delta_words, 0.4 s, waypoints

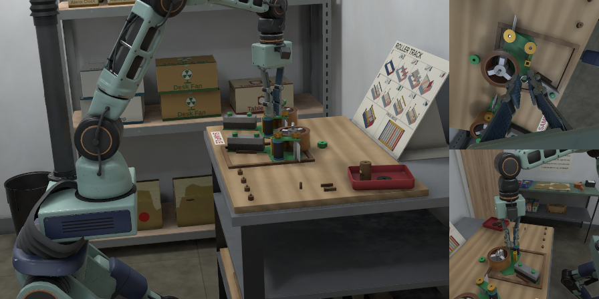R 111 465 1786, 0 100 0, -80 -1 -60, 14. Base. Camera 614, -2 31 95, 100 5 0

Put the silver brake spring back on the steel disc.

R right 52 down 7 away 29 tipaway 0 close 3 B500500500
